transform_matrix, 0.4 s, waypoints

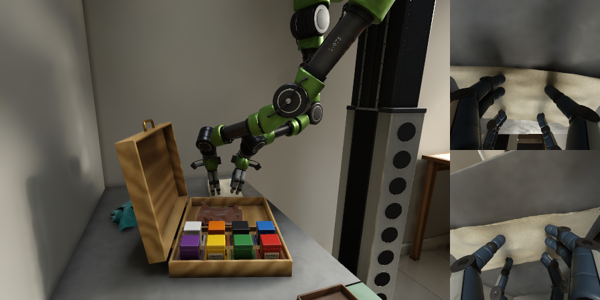R 410 -126 20, 31 7 -95, -3 100 6, 64, tips 0 -41 145, 12 40 146, -12 40 147. L 491 -125 19, -14 3 -99, 1 -100 -3, 64, tips 0 41 145, 12 -40 147, -12 -40 147. Base. Camera 530 827 399, -8 -97 -22, -100 9 0
right matrix: -0.951 -0.030 0.307 0.410 -0.010 0.998 0.066 -0.126 -0.308 0.059 -0.950 0.020; gripper: 0.064; thumb: 0.000 -0.041 0.145; index: 0.012 0.040 0.146; middle: -0.012 0.040 0.147
left matrix: 0.990 0.007 -0.142 0.491 0.011 -0.999 0.032 -0.125 -0.142 -0.033 -0.989 0.019; gripper: 0.064; thumb: 0.000 0.041 0.145; index: 0.012 -0.040 0.147; middle: -0.012 -0.040 0.147
base: 0.000 0.000 0.000

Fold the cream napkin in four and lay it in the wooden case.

right matrix: -0.951 -0.030 0.306 0.412 -0.010 0.998 0.066 -0.127 -0.308 0.059 -0.950 0.016; gripper: 0.058; thumb: 0.000 -0.039 0.145; index: 0.012 0.038 0.146; middle: -0.012 0.038 0.147
left matrix: 0.990 0.006 -0.142 0.490 0.011 -0.999 0.032 -0.126 -0.142 -0.033 -0.989 0.013; gripper: 0.040; thumb: 0.000 0.027 0.143; index: 0.012 -0.030 0.146; middle: -0.012 -0.030 0.146
